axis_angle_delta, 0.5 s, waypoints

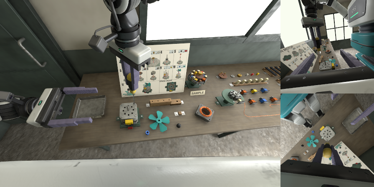R 406 27 1057, 0 0 -100, 73 69 0, 28. L 329 174 1038, 8 -100 -5, -100 -8 0, 112. Base. Head -1 54. Camera 143 -1 1354, 59 -1 -81, -2 -100 0

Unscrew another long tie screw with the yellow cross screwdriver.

right position: 0.0 -0.1 -0.3; rotation: 0.00 0.00 1.00 63.0; gripper: 0.0
left position: 0.1 0.0 0.0; rotation: -0.88 0.29 -0.38 0.3
base: 0.0 0.0 0.0
head: 0.0 -0.1
